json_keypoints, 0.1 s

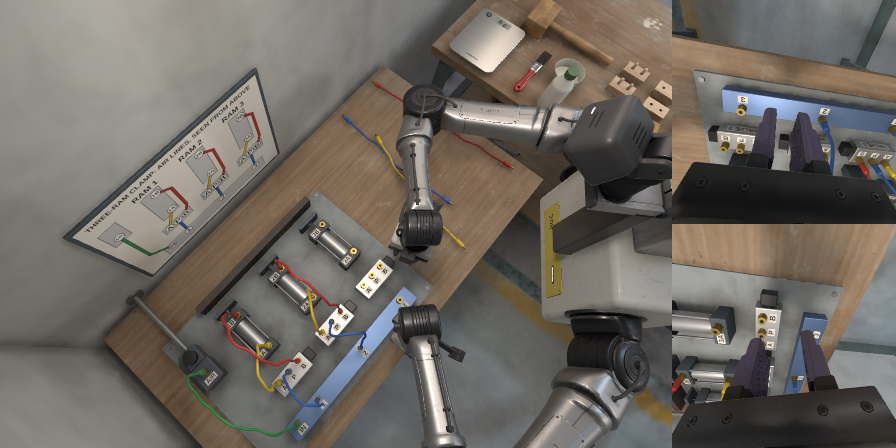R 398 25 181, 1 4 -100, -96 27 0, 36. L 373 219 170, -7 5 -100, 56 83 0, 19. Base. Camera 538 294 1170, 4 -30 -95, -99 -14 0
{"right": {"points": [396.9, 20.6, 300.5, 424.4, 17.5, 180.5, 370.9, 32.3, 180.7]}, "left": {"points": [381.6, 213.4, 289.7, 384.0, 235.0, 170.1, 362.2, 203.1, 170.2]}, "base": [0.0, 0.0, 0.000]}

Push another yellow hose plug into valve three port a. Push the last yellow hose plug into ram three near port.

{"right": {"points": [395.9, 17.7, 299.8, 423.3, 14.7, 179.7, 369.8, 29.4, 179.9]}, "left": {"points": [380.5, 210.9, 288.9, 382.9, 232.5, 169.3, 361.1, 200.6, 169.3]}, "base": [-24.8, -38.0, -0.060]}
